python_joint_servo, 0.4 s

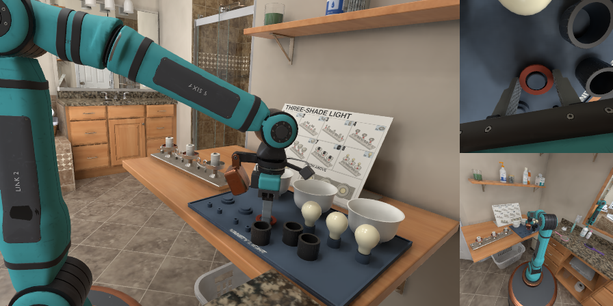R joints 6 -6 120 0 66 -160, 565 -53 826, -1 0 -100, -44 -90 0, 51. Base. Camera 299 -630 1156, 26 93 -26, 96 -26 5
arm.servo_j([0.105, -0.097, 2.093, 0.000, 1.148, -2.793])
arm.gripper.move(0.051)
base.move(0.000, 0.000, 0.000)

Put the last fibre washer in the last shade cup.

arm.servo_j([0.102, -0.102, 2.089, -0.001, 1.157, -2.790])
arm.gripper.move(0.041)
